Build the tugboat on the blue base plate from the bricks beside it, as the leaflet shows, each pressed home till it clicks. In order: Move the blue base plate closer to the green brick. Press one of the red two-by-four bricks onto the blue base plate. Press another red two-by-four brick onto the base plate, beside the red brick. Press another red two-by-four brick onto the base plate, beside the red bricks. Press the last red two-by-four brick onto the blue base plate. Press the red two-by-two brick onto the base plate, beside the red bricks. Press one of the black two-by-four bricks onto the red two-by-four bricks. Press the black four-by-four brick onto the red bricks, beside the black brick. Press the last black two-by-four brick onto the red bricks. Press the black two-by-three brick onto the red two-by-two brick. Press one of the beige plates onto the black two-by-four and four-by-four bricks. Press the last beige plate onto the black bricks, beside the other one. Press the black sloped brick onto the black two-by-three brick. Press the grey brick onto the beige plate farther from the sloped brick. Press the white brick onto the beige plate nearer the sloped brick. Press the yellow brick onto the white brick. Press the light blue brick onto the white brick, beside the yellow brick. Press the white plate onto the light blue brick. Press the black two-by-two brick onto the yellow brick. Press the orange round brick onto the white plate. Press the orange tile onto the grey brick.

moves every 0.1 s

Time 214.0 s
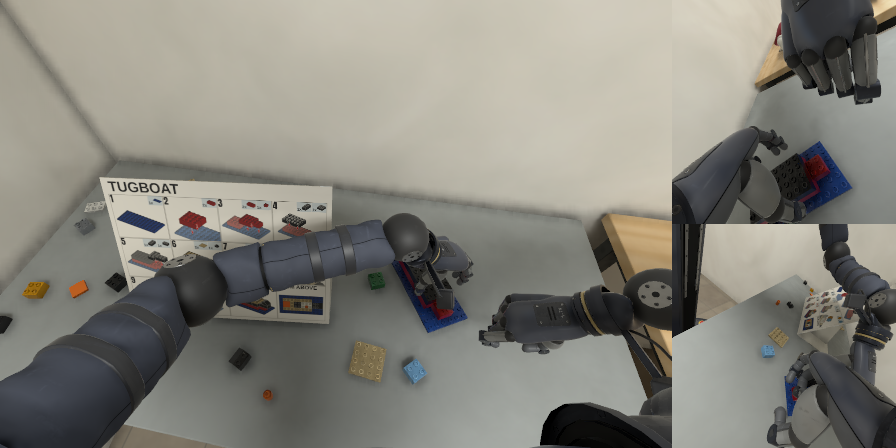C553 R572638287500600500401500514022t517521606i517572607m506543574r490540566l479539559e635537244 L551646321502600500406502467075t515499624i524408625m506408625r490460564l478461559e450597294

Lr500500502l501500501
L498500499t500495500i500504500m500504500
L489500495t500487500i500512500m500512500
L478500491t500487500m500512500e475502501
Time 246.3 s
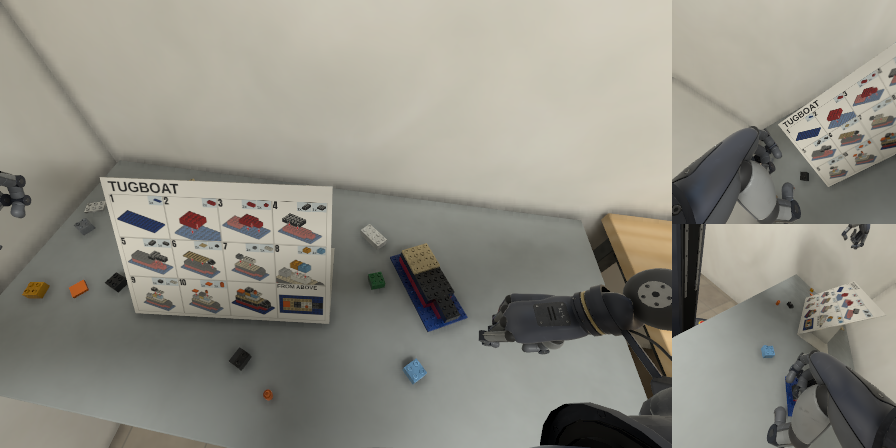C553 R572638288500600500401500514022t517521606i517572607m506543574r490540566l479539559e636537244 L395580305500600500502500400023t517479606i517427607m506456574r490460566l479461560e361548211

L469500493500498500500
L477500495
L487500497
hold
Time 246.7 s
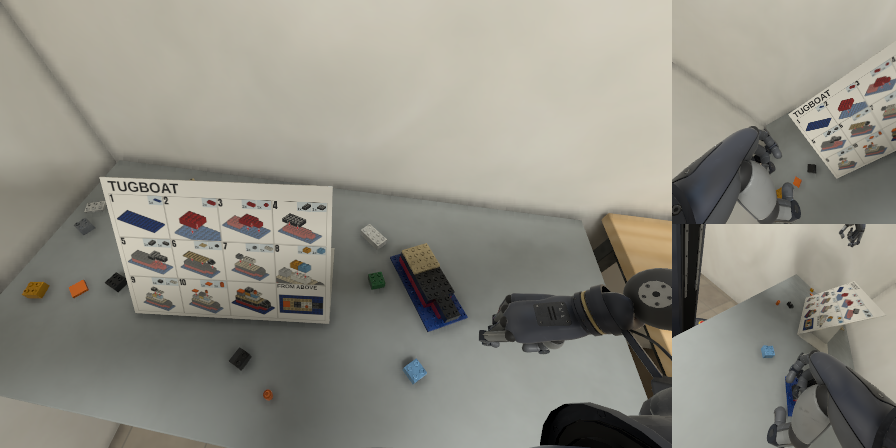C553 R572638288500600500401500514022t517521606i517572607m506543574r490540566l479539559e636537244 L387580303500600500503500400023t517479606i517427607m506456574r490460566l479461560e363548204

hold
hold
B500500499
B500500495
B500500489
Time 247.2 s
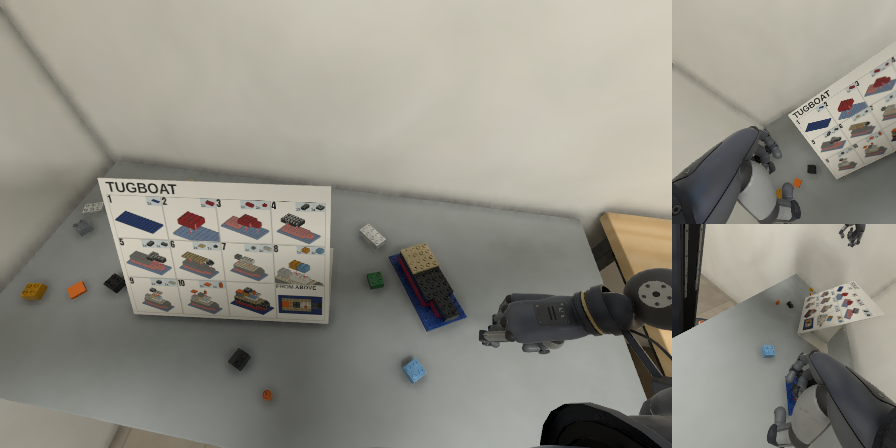C553 R572638288500600500401500514022t517521606i517572607m506543574r490540566l479539559e636537244 L387580303500600500503500400023t517479606i517427607m506456574r490460566l479461560e363548203

B500500483
B500500478
L501500501 B500500472
B500500467
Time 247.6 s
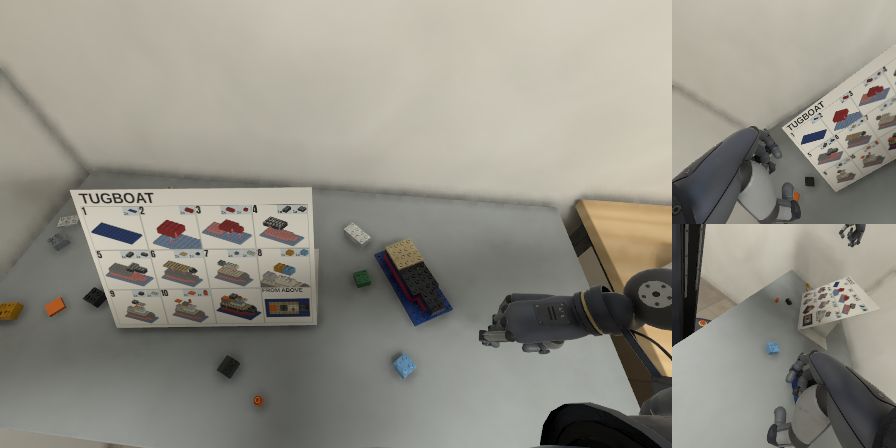C553 R572638287500600500401500514022t517521606i517572607m506543574r490540566l479539559e635537245 L387580303500600500503500400023t517479606i517427607m506456574r490460566l479461560e363548202

B500500462
B500500458
R501500499 B500500453
B500500448
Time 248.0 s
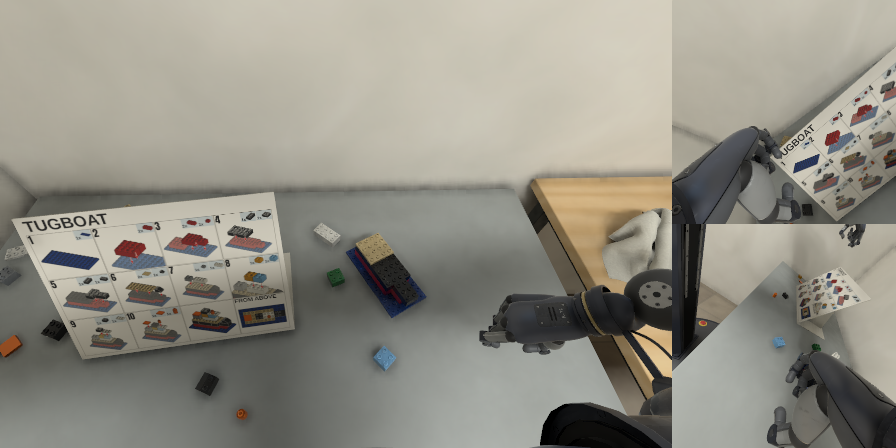C553 R572638287500600500401500514022t517521606i517572607m506543574r490540566l479539559e635537246 L387580303500600500503500400023t517479606i517427607m506456574r490460566l479461560e363548201

B500500444
B500500440
L501500501 B500500436
B500500432
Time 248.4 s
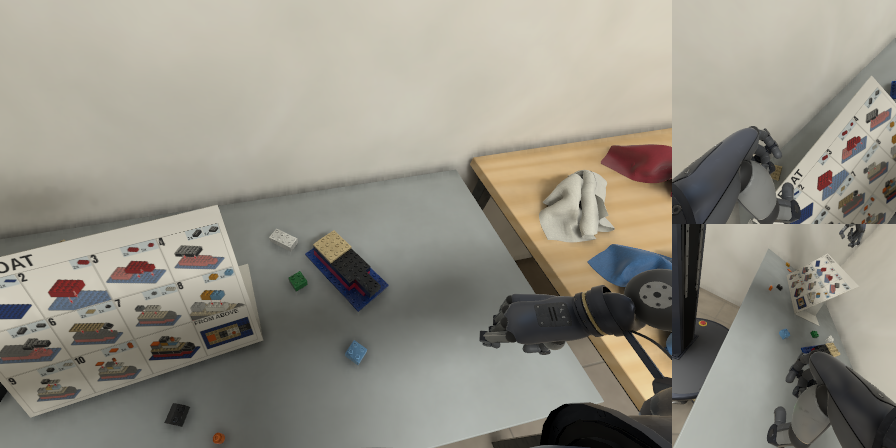C553 R572638287500600500401500514022t517521606i517572607m506543574r490540566l479539559e635537247 L387580303500600500503500400023t517479606i517427607m506456574r490460566l479461560e363548200

B500500429
B500500427
B500500424
B500500422
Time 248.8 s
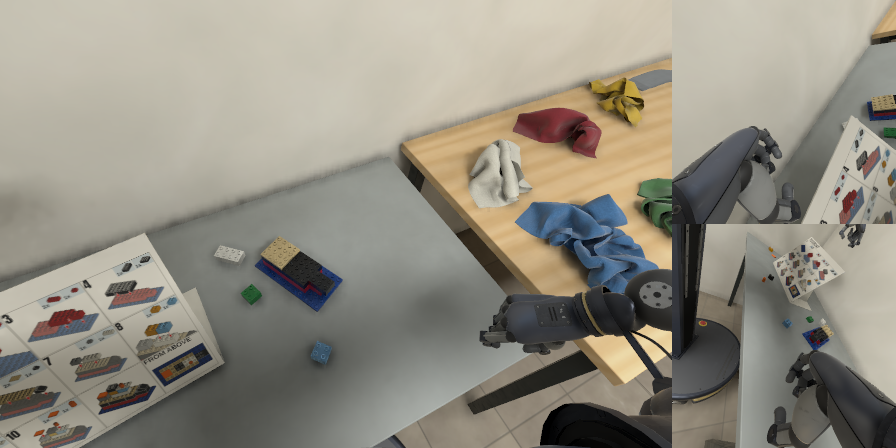C553 R572638287500600500401500514022t517521606i517572607m506543574r490540566l479539559e635537248 L387580303500600500503500400023t517479606i517427607m506456574r490460566l479461560e363548200

B500500420
B500500418
B500500417
B500500416
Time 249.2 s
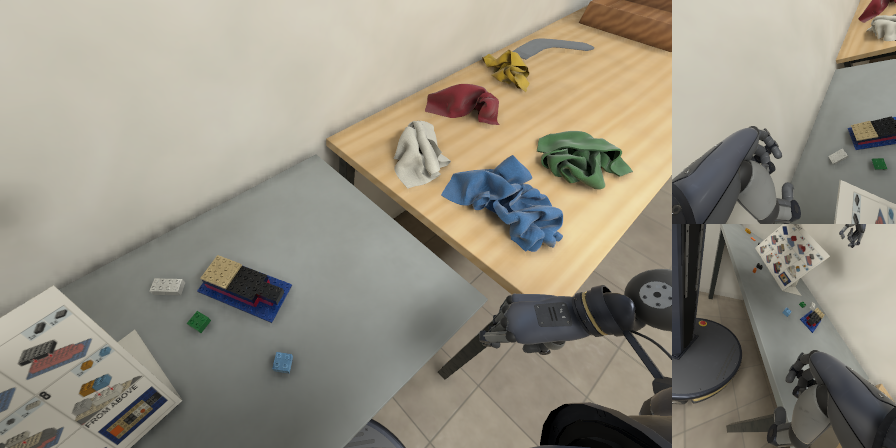C553 R572638287500600500401500514022t517521606i517572607m506543574r490540566l479539559e635537248 L387580303500600500503500400023t517479606i517427607m506456574r490460566l479461560e363548200

B500500416
B500500415
B500500416
B500500417
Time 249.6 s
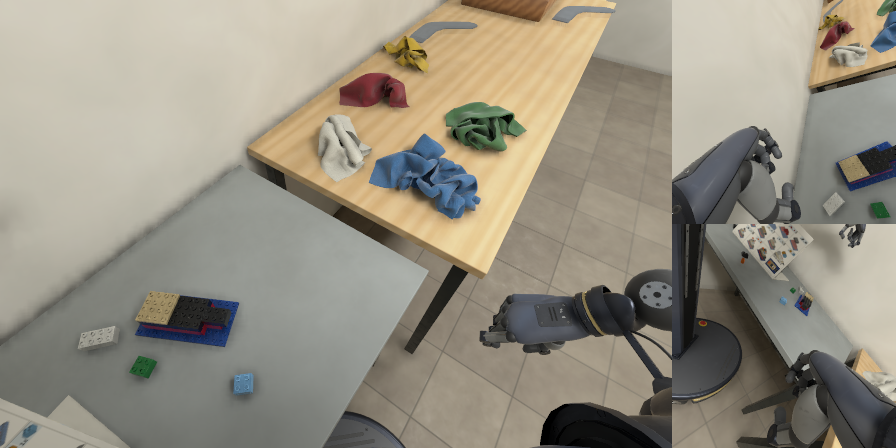C553 R572638287500600500401500514022t517521606i517572607m506543574r490540566l479539559e635537248 L387580303500600500503500400023t517479606i517427607m506456574r490460566l479461560e363548200

B500500418
B500500419
B500500421
B500500423
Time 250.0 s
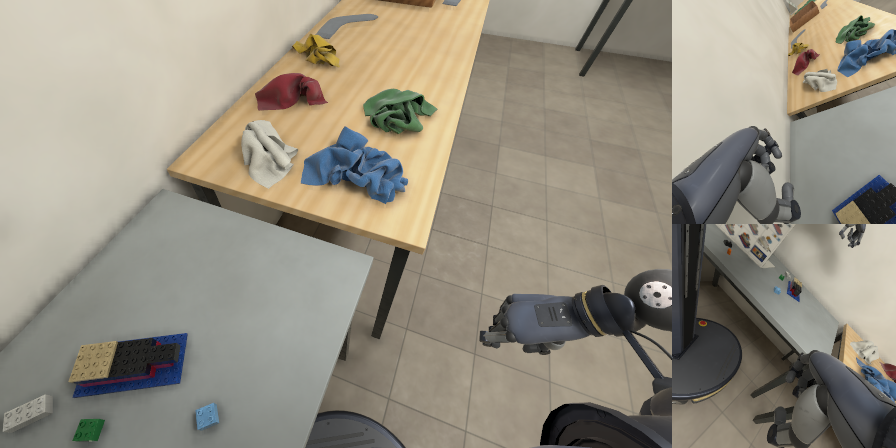C553 R572638287500600500401500514022t517521606i517572607m506543574r490540566l479539559e635537247 L387580303500600500503500400023t517479606i517427607m506456574r490460566l479461560e363548200

B500500426
B500500429
B500500432
B500500435
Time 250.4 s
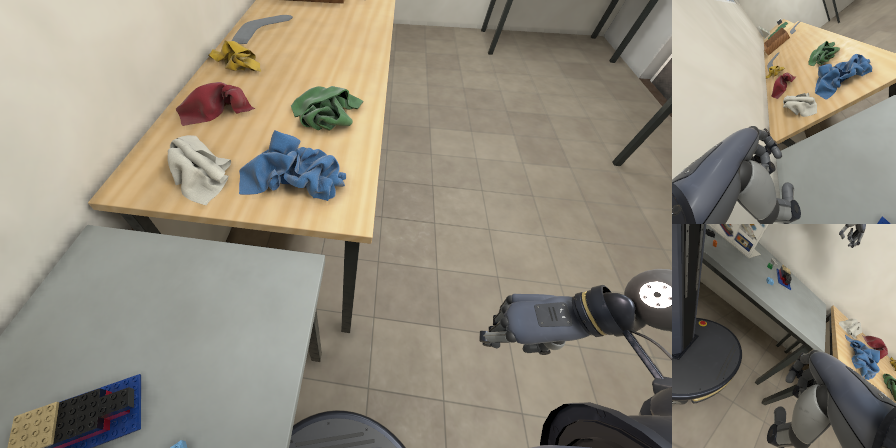C553 R572638287500600500401500514022t517521606i517572607m506543574r490540566l479539559e635537247 L387580303500600500503500400023t517479606i517427607m506456574r490460566l479461560e363548201

B500500439
B500500444
B500500448
L499500499 B500500452
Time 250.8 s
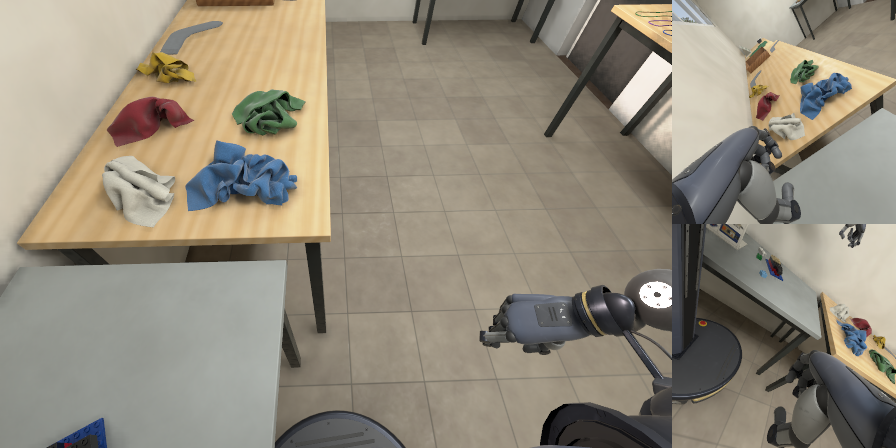C553 R572638287500600500401500514022t517521606i517572607m506543574r490540566l479539559e635537246 L387580303500600500503500400023t517479606i517427607m506456574r490460566l479461560e363548202

B500500457
B500500462
B500500467
B500500472
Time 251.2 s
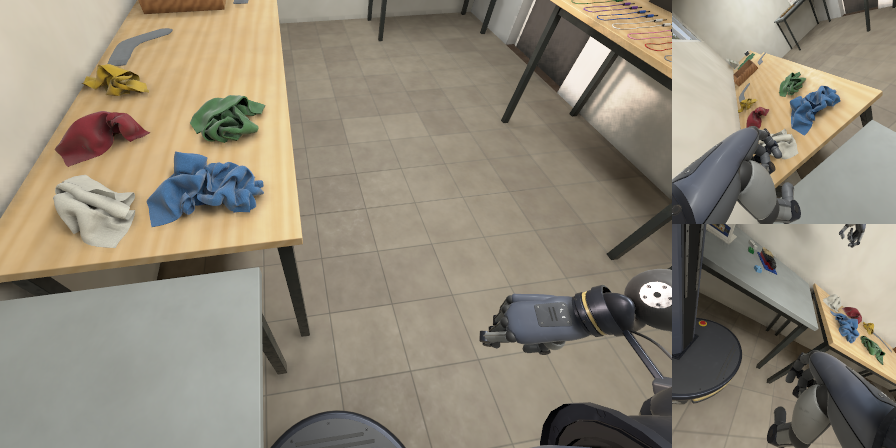C553 R572638287500600500401500514022t517521606i517572607m506543574r490540566l479539559e635537245 L387580303500600500503500400023t517479606i517427607m506456574r490460566l479461560e363548202

B500500477
R499500500 B500500483
R499500501 L499500499 B500500489
B500500494
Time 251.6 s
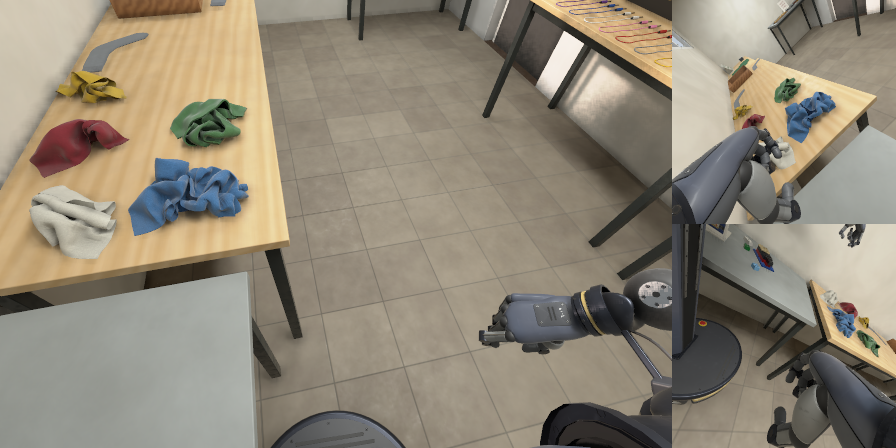C553 R572638288500600500401500514022t517521606i517572607m506543574r490540566l479539559e635537244 L387580303500600500503500400023t517479606i517427607m506456574r490460566l479461560e363548203

B498500501
B492500511
B483500524
L500499496 B474499536
